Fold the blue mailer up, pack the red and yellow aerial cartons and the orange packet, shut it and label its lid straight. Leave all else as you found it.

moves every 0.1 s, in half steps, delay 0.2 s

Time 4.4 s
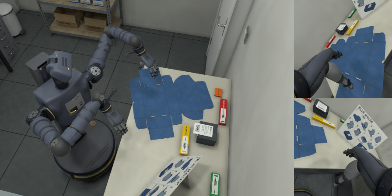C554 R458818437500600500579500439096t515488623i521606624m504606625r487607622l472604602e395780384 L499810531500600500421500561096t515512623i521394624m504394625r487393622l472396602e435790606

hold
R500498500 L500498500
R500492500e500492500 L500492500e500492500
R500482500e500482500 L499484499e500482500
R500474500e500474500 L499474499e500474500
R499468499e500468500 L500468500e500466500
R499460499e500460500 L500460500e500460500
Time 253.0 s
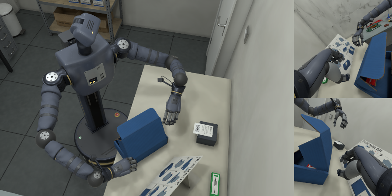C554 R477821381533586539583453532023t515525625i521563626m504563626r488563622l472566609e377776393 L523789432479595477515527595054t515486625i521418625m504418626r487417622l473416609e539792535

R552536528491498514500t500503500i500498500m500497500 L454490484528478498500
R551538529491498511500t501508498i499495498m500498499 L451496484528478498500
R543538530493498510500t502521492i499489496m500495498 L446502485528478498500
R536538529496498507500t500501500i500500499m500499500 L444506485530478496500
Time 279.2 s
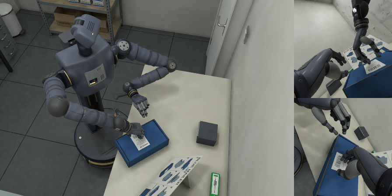C554 R480828427491599496593510536031t515524624i521570625m504570625r488570622l473571609e400729409 L494819454543553427473585545023t515472625i523434625m507435625r490460566l478461560e537801539

hold
hold
R499500501 L497500503
L496498504
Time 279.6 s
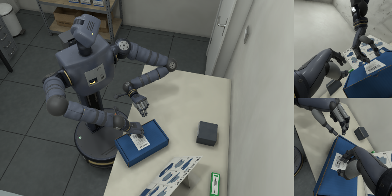C554 R480827428490599496593511536030t515525624i521569625m504569625r488570622l473571609e400729410 L494818455544553427473585545023t515472625i523434625m507435625r490460566l478461560e537801539

hold
L499500501
hold
hold
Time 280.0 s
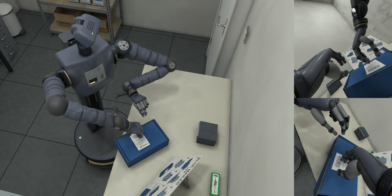C554 R480827428490599496593511536030t515525624i521569625m504569625r488570622l473571609e400729410 L494818455544553427473585545023t515472625i523434625m507435625r490460566l478461560e537801539

R476468487t500498500i500503500m500502500r500503500l500503500 L541500499508504503500t500501499i500498500m500498500
R451438470500500497500t500489500i500511500m500511500r500511500l500511500e415482482 L582496498515508507500t500510499i500490500m500489500
R436436459504500490500t500481500i500519500m500518500r500517500l500519499e386496472 L596488504518508510500t500518500i500482500m500481500
R426452455507500485500t500483500i500516500m500516500r500515500e373518467 L595488506521508510500t500521500i500480500m500479500
R422464448509500480500r500510500l500508499 L595490503521508510500
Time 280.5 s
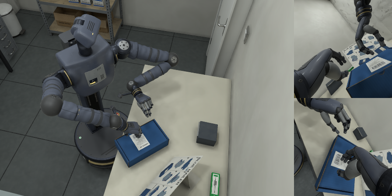C554 R475820425491600496593510536037t515521624i521573626m504573626r488574622l473576609e391726408 L502818455540558429472581551029t515475624i524431625m507431625r490460566l478461560e539793549

R419470445509500477500r500504500 L596492501520510509500
R417472444509500477500e355576485 L596492501520510509500
R417472444509500477500e359590498 L596490501518510510500
R417472444509500477500e370594512 L595492503518510510500
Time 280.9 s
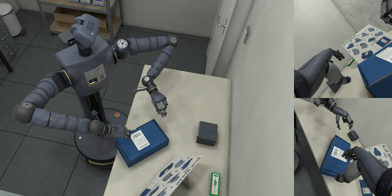C554 R459811414506600502593494536069t515505624i521589626m504589625r488590622l473592608e362734402 L523817456531571437470570564069t515495624i524411625m507411625r490460566l478461560e538778571

R423474449509500480500e395584521 L588492501517508509500
R452484468506500489500 L554494501510504504500
R485496487 L520498500
L503502500501500501500
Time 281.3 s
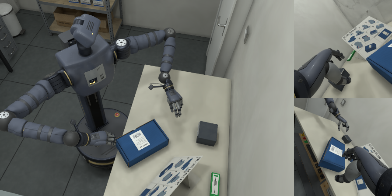C554 R444806404521597508591478535070t515504624i521589626m504589625r488590622l473592608e334753403 L541816457523580444470560574070t515496624i524411625m507411625r490460566l478461560e535772580

L500502500
hold
hold
hold
